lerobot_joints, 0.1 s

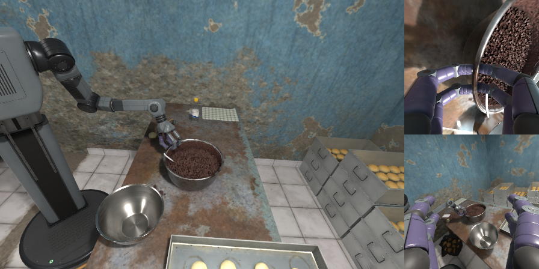R joints 33 28 -2 108 114 -83 61, 618 -74 584, -1 100 -7, 98 -1 -22, 151, tips 22 -87 176, 22 87 176, -22 87 176, -22 -87 176. L joints -30 13 51 109 -133 72 -34, 400 597 108, 49 7 -87, 86 13 49, 2, tips 22 17 159, 22 -4 152, -22 -3 152, -22 18 159. Torso joints 769. Camera 1092 71 827, -55 61 -57, 70 71 8
{"right_j1.pos": 33.0, "right_j2.pos": 27.5, "right_j3.pos": -2.0, "right_j4.pos": 108.2, "right_j5.pos": 113.5, "right_j6.pos": -83.3, "right_j7.pos": 61.3, "right_grip.pos": 100, "right_thumb_x.pos": 22.1, "right_thumb_y.pos": -87.4, "right_thumb_z.pos": 176.0, "right_index_x.pos": 22.1, "right_index_y.pos": 87.2, "right_index_z.pos": 176.1, "right_middle_x.pos": -22.1, "right_middle_y.pos": 87.2, "right_middle_z.pos": 176.1, "right_ring_x.pos": -22.1, "right_ring_y.pos": -87.2, "right_ring_z.pos": 176.1, "left_j1.pos": -29.8, "left_j2.pos": 13.1, "left_j3.pos": 51.4, "left_j4.pos": 108.6, "left_j5.pos": -133.0, "left_j6.pos": 72.0, "left_j7.pos": -33.6, "left_grip.pos": 1, "left_thumb_x.pos": 22.0, "left_thumb_y.pos": 17.5, "left_thumb_z.pos": 159.2, "left_index_x.pos": 22.1, "left_index_y.pos": -3.6, "left_index_z.pos": 152.2, "left_middle_x.pos": -22.1, "left_middle_y.pos": -3.2, "left_middle_z.pos": 152.3, "left_ring_x.pos": -22.1, "left_ring_y.pos": 18.1, "left_ring_z.pos": 159.0, "t1.pos": 769.1}

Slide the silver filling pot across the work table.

{"right_j1.pos": 33.0, "right_j2.pos": 27.5, "right_j3.pos": -2.0, "right_j4.pos": 108.3, "right_j5.pos": 113.5, "right_j6.pos": -83.3, "right_j7.pos": 61.3, "right_grip.pos": 100, "right_thumb_x.pos": 22.1, "right_thumb_y.pos": -87.4, "right_thumb_z.pos": 176.0, "right_index_x.pos": 22.1, "right_index_y.pos": 87.2, "right_index_z.pos": 176.1, "right_middle_x.pos": -22.1, "right_middle_y.pos": 87.2, "right_middle_z.pos": 176.1, "right_ring_x.pos": -22.1, "right_ring_y.pos": -87.2, "right_ring_z.pos": 176.1, "left_j1.pos": -30.3, "left_j2.pos": 12.6, "left_j3.pos": 51.8, "left_j4.pos": 108.8, "left_j5.pos": -132.5, "left_j6.pos": 71.7, "left_j7.pos": -34.2, "left_grip.pos": 5, "left_thumb_x.pos": 22.0, "left_thumb_y.pos": 20.6, "left_thumb_z.pos": 157.7, "left_index_x.pos": 22.1, "left_index_y.pos": -8.3, "left_index_z.pos": 152.3, "left_middle_x.pos": -22.1, "left_middle_y.pos": -7.9, "left_middle_z.pos": 152.3, "left_ring_x.pos": -22.1, "left_ring_y.pos": 20.2, "left_ring_z.pos": 157.4, "t1.pos": 769.1}
